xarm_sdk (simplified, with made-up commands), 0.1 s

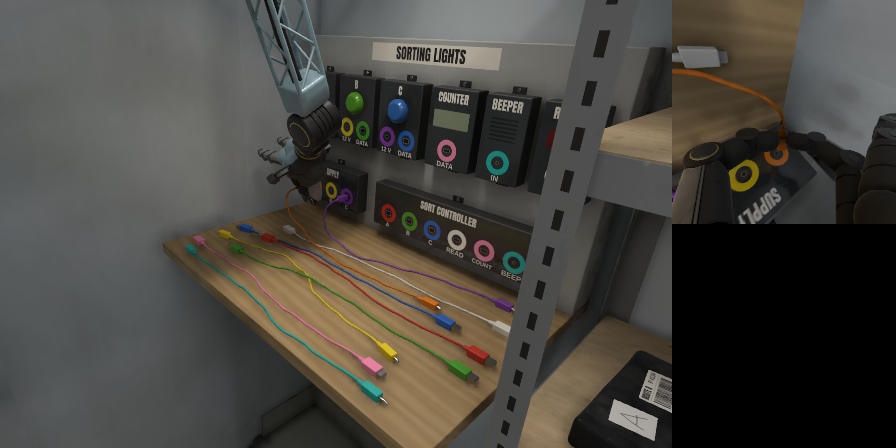R 839 349 86, 29 65 -70, -16 76 63, 6, tips 0 -18 157, 30 122 159, 0 12 159, -30 126 155. Camera 255 -535 447, 57 71 -40, 79 -62 3
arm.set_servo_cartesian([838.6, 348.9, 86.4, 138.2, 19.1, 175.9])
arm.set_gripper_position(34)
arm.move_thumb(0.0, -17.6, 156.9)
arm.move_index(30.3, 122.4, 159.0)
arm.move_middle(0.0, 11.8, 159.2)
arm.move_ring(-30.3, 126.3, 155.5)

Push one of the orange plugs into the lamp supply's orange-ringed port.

arm.set_servo_cartesian([850.0, 353.4, 78.9, 137.0, 19.0, 172.8])
arm.set_gripper_position(0)
arm.move_thumb(0.0, 0.9, 145.4)
arm.move_index(30.3, 127.2, 153.5)
arm.move_middle(0.0, -17.2, 139.4)
arm.move_ring(-30.3, 125.7, 155.5)
